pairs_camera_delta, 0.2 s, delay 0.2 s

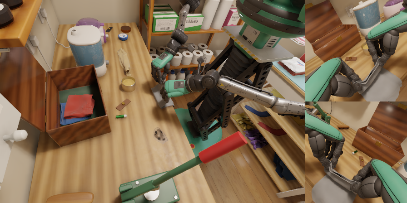R 40 -102 762, -3 81 59, -82 31 -48, 0, tips 16 41 125, 21 52 126, 4 49 125, -13 47 121, -28 49 110. L 69 -35 710, -18 38 91, 98 14 13, 0, tips 14 -38 126, 20 -51 126, 5 -50 126, -12 -47 122, -27 -49 110. Base. Camera 614, 10 -62 -78

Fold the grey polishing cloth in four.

R: position x=-74 y=+6 z=-21 rotation rx=-0.4 ry=-1.4 rz=+0.9 thumb thumb_x=+3 thumb_y=+30 thumb_z=-15 index index_x=-2 index_y=-19 index_z=-9 middle middle_x=+1 middle_y=-8 middle_z=-4 ring ring_x=+0 ring_y=+1 ring_z=+1 | L: position x=-72 y=+8 z=-24 rotation rx=-0.5 ry=-1.4 rz=+1.0 thumb thumb_x=+4 thumb_y=-33 thumb_z=-15 index index_x=-1 index_y=+19 index_z=-8 middle middle_x=+0 middle_y=+8 middle_z=-4 little little_x=+0 little_y=-1 little_z=+0 | base forward=+0 left=+0 turn_left=+0.0
